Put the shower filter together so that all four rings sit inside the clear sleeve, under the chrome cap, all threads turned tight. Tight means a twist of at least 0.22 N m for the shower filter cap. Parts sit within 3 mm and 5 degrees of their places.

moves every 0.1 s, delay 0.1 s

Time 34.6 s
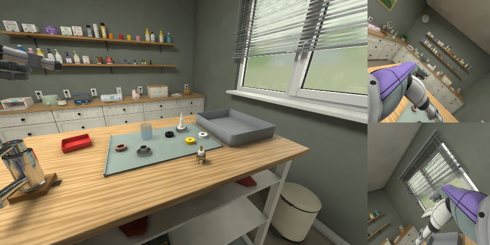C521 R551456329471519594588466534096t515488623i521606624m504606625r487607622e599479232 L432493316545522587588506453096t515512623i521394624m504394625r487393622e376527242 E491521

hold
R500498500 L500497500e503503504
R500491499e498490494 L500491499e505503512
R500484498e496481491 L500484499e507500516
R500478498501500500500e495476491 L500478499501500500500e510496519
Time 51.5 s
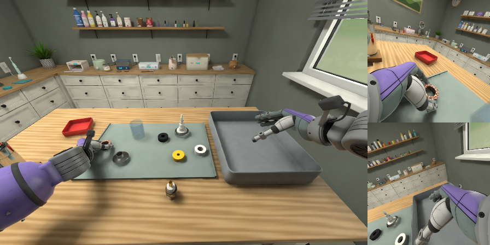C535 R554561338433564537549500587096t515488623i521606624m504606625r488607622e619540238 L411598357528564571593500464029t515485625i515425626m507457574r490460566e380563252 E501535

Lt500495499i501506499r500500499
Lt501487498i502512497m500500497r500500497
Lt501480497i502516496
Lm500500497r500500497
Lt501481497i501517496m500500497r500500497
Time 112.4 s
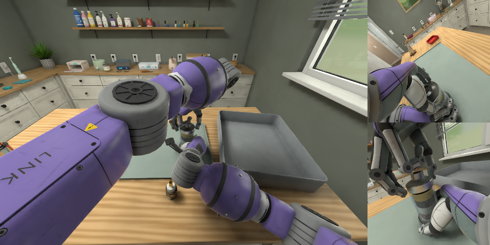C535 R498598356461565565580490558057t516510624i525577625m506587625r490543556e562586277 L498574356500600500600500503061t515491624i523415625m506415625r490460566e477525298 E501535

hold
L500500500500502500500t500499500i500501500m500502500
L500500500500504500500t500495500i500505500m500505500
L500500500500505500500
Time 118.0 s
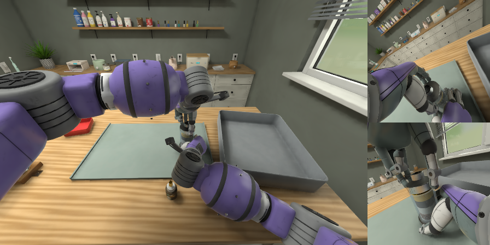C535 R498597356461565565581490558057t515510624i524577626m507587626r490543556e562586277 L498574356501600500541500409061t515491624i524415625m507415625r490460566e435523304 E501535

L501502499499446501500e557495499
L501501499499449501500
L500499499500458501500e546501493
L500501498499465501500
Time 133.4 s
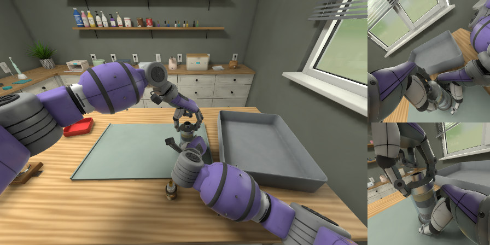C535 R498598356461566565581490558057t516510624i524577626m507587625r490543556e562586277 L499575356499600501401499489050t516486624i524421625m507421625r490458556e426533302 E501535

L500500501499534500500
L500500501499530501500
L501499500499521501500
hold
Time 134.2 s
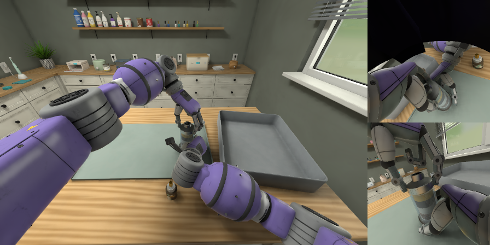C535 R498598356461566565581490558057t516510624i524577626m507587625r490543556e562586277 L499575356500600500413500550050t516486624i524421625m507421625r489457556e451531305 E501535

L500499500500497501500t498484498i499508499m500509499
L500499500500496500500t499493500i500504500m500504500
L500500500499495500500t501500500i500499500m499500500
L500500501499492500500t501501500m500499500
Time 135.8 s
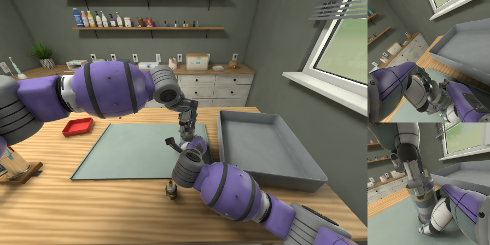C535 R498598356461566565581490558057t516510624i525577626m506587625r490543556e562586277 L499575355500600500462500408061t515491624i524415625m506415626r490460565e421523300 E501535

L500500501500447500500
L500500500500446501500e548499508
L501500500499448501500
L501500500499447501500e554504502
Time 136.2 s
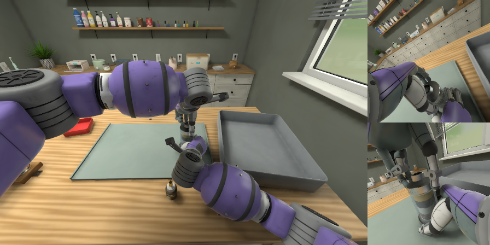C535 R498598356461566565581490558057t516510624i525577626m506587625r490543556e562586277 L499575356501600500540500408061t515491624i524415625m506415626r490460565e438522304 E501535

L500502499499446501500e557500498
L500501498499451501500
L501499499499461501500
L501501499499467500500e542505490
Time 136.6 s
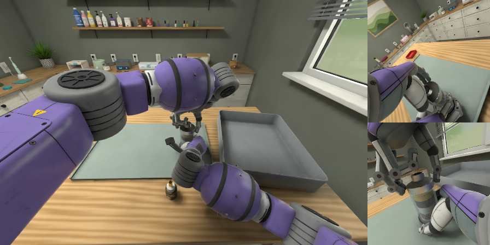C535 R498598356461566565581490558057t516510624i525577626m506587625r490543556e561586277 L498574356500600501593500462061t515491624i524415625m506415626r490460565e460523303 E501535

Rt498527496 L500501499500472501500
L500500499500483501500
L501501499500493500500
hold
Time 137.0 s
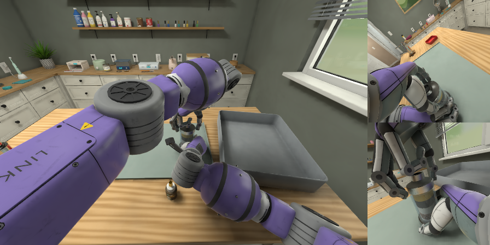C535 R498598356461566565581490558057t516510624i525577626m506587625r490543556e562586277 L499575355500600500600500502061t515491624i524415625m506415626r490460565e476526299 E501535

L499500501
Rt499528495i498487498
Rt499529494m500484497 L500500500t500498500i500503500m500502500
L500500500500502500500t500495500i500505500m500505500
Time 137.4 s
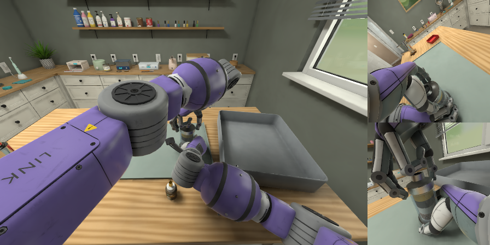C535 R498598356461566565581490558057t516510624i525577626m506587625r490543556e562586277 L499575356500600500600500504061t515491624i524415625m506415626r490460565e477526299 E501535

L500500500500504500500i500505500m500505500e493495503
L500500500500505500500t499500500i500505500m500505500e492494503
L500500500500506500500t499501500i500505500m500505500
L500500501500518500500i500505500m500505500
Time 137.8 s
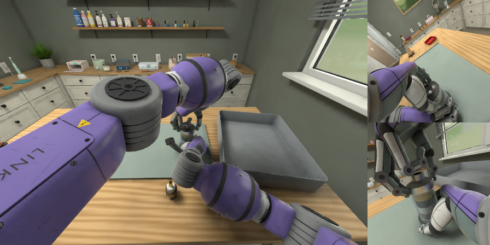C535 R498598356461566565581490558057t516510624i525577626m507587625r490543556e562586277 L499575356500600500600500498054t516490624i524420625m506420626r490460565e474525299 E501535

Rt498528496m499485498 L500500500500532500500t500495500i500501500m500501499
Rt498527496 L500500500500539499500t501488499i500503499m500504498r500500498e456485509
L501500500499545499500t501481498i499506499m500506498r500500497
Rt498526496i498488498m500486498 L500500500499551500500t501482498i499508499m500508498
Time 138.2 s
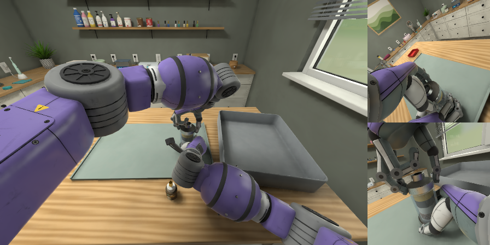C535 R498598356461565565581490558057t516510624i525577626m506587625r490543556e562586277 L499575356500600500587500450052t515488624i524421625m506421625r490460565e460520303 E501535

L500499500500551500500t501482498i499510499m500510498r500500497e450490499
L500499500500552499500r500500497
Rt498528495i499487498m500485498 L500500500500552499500t500482498e453497494
L500500500500553499500r500499497
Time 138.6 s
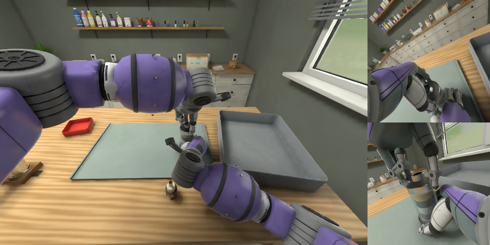C535 R498598356461566565581490558057t516510624i524577625m506587625r490543556e562586277 L499575356500600500526500403051t516488624i524422625m506422625r490460561e438516303 E501535

L500499500499553500500
L500500500499551500500
L500500500500548499500r500499498e478510494
L499499500500544498500
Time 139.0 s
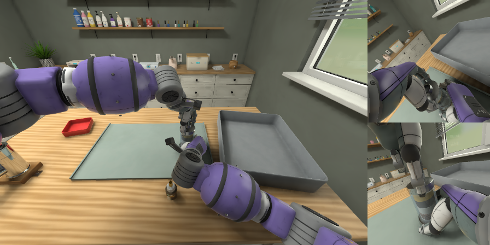C535 R498598356461566565581490558057t516510624i525577626m506587625r490543556e562586277 L499575355499600500449499414050t516487625i524421625m506422625r490459558e421519300 E501535

L499500501499541499500
L500500501499542500500r500499499
L501499501499543500500e517531507
L500500501499547500500
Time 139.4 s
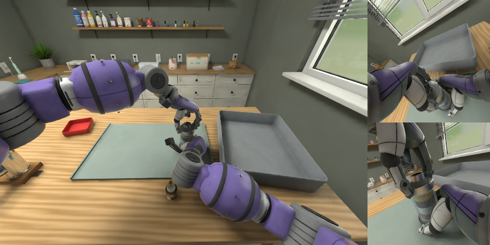C535 R498598356461566565581490558057t516510624i525577626m506587625r490543556e562586277 L499575356499600501408500461051t516487625i524421625m506422625r490457557e419526300 E501535

L499500501499549499500
L500500500499542500500
L500500500500535501500
L500500501500531501500t498483497
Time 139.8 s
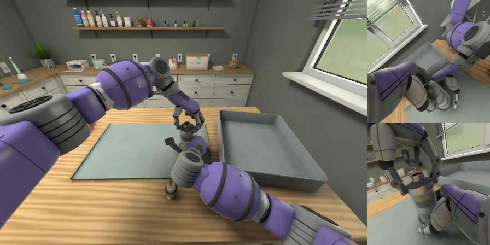C535 R498598356461566565581490558057t516510624i525577626m506587625r490543556e561586277 L499575356500600500403500526051t516487625i524421625m506422625r490457556e435534304 E501535

L500499500500521500500
L500499500500508501500
L499499500
hold
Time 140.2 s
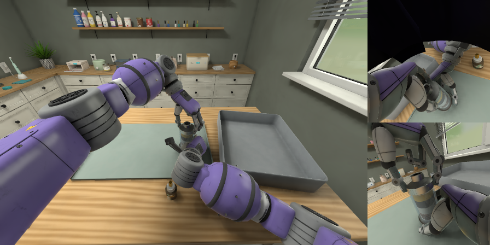C535 R498598356461566565581490558057t516510624i525577626m506587625r490543556e562586277 L499575355500600500413500550051t515487624i524421625m506422625r490457556e451531305 E501535

hold
L500499501500498500500t500484498i499509499m500509498
L500499501500496500500t500493500i500504500m500504500
L500500500500495500500t500501500i500499500m500499500
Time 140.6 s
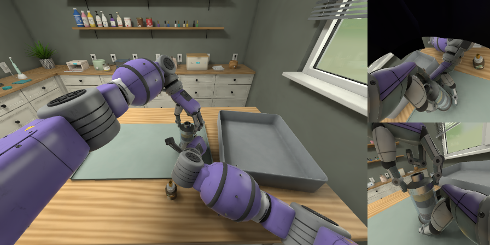C535 R498598356461566565580490558057t516510624i525577626m506587625r490543556e562586277 L499575356500600500412500548051t514487624i524421625m506422625r490457556e450531305 E501535

L500500501500493500500t500501500
L499500501500482501500t500502500i500498500m500499500
L500500501500469500500t500502500i500498500m500498500e450504495
L499500500500461499500t501504500i500497500m500496500
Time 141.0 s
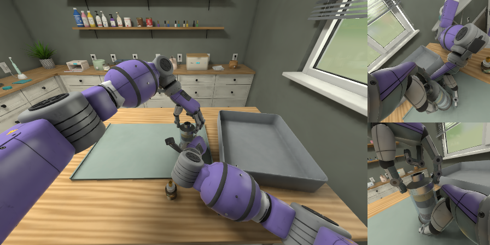C535 R498598356461566565580490559057t516510624i525577626m506587625r490543556e561586277 L499575356499600500404499527055t514490624i524419625m506419626r490457556e442533305 E501535

L499501499500457500500i499497500
L500501499500453500500
L501500499500454499500m500499500r500501501
L501500499500455499500t500499500r500501505
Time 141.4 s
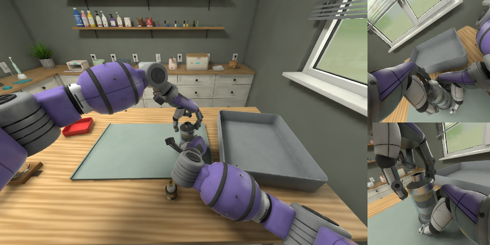C535 R498598356461566565580490559057t516510624i525577626m506587625r490543556e562586277 L498575356499600500408499462062t515493624i523415625m506416625r490457556e422532301 E501535

L501500499500456499500
L501500500500455499500r500501505
L501500500500453499500r500501505
L501500500500450500500t500499500
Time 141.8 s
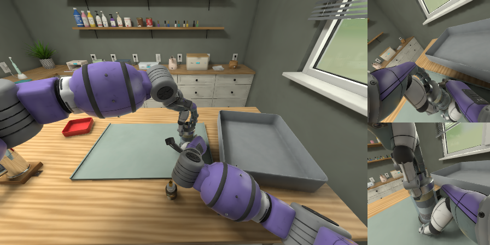C535 R498598356461566565580490558057t516510624i525577626m506587625r490543556e562586277 L499575356500600499451499413061t515492624i523415625m506416625r490459562e419525300 E501535

L500500501500447501500r500501503
L500500501500447501500e541493509
L500500500500447501500
L501500500500447501500r500500501
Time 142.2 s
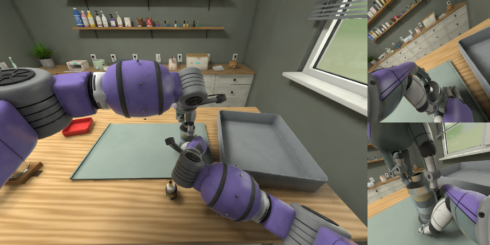C535 R498598356461566565581490558057t516510624i525577626m506587625r490543556e562586277 L499574356501600500528500404061t515491624i523415625m506416625r490460565e432522303 E501535

L501501500499448501500e553504502
L500501499499447501500e556498498
L500501498499451501500
L501500498500459501500
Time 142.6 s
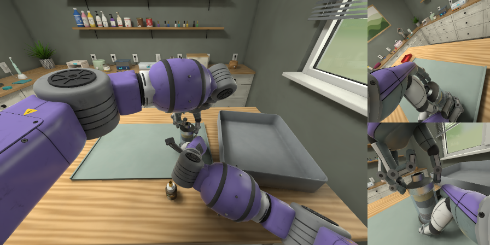C535 R498598356461566565581490558057t516510624i525577626m506587625r490543556e562586277 L499575356500600500588500452061t515491624i523415625m506416625r490460566e454523304 E501535

L501501499499466500500
L500502500499470500500e544502486
L500501500500480501500
L501498500
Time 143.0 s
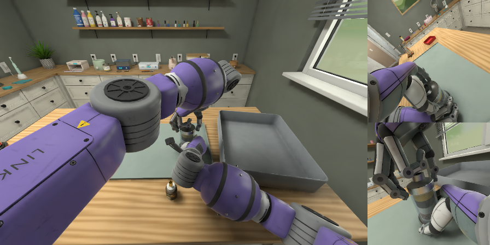C535 R498598356461566565581490558057t516510624i525577626m506587625r490543556e562586277 L499575356500600500600500501061t515491624i523415625m506416625r490460566e474525300 E501535

hold
hold
L500500501500502500500t500498500i500501500m500502500
L500500501500504500500t500495500i500505500m500505500
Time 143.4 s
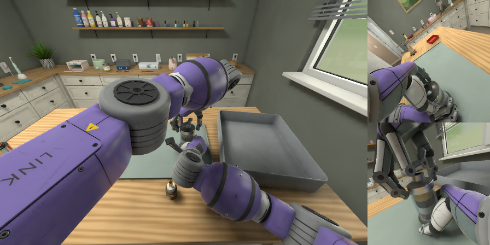C535 R498598356461566565581490558057t516510624i525577626m506587625r490543556e562586277 L499575355500600500600500503061t515491624i523415625m506416625r490460566e477525298 E501535

L500500500500505500500m500505500
L500500500500507500500t500495500i500505500m500505500
L500500501500518500500t500501500i500505500m500501500
L500500501500531499500t500494500i500502500m500503499r500500499
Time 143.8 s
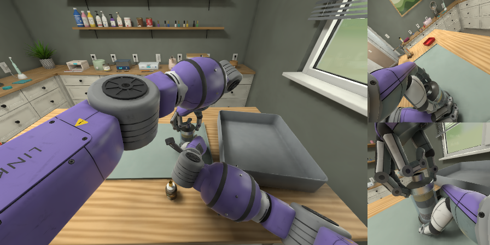C535 R498598356461566565581490558057t516510624i525577626m506587625r490543556e562586277 L499575356499600500600501492053t515488624i523420625m506419626r490460566e473524300 E501535

L500500500499539499500t501487499i500505500m500506499r500500497
L500500500499545500500t501481498i500507499m500508498
L500500500500549500500r500500497
L500500500500550499500t501481497i499509499m500509498r500500497
